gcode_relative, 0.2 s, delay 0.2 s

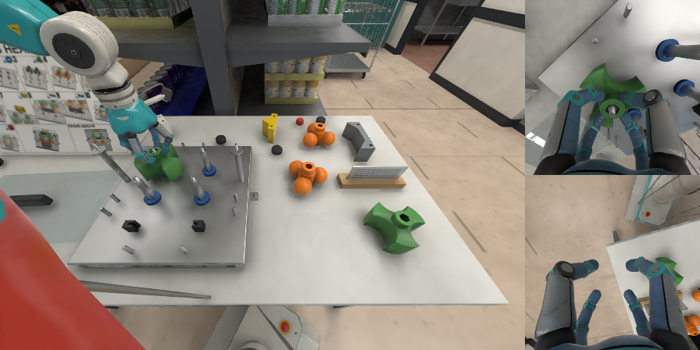R 386 -316 1003, -1 0 -100, 51 86 0, 54, tips 0 -34 123, 33 0 123, 0 34 123, -34 0 123. L 284 423 923, 1 0 -100, 62 -78 1, 31, tips 0 22 122, 23 0 123, 0 -22 122, -24 0 122. Base. Head 30 50. Camera 142 39 1211, 56 32 -77, 50 -87 0

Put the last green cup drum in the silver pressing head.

T1 G91 G1 X6.5 Y45.0 Z-19.1 A0.0 B0.0 C12.1 S54.1
T2 G91 G1 X-0.5 Y0.1 Z28.9 A0.0 B0.0 C1.2 S45.2
T2 M100 (thumb) 0.0 3.7 1.0
T2 M100 (index) 4.2 0.0 0.5
T2 M100 (middle) 0.0 -5.3 1.0
T2 M100 (ring) -4.2 0.0 1.0
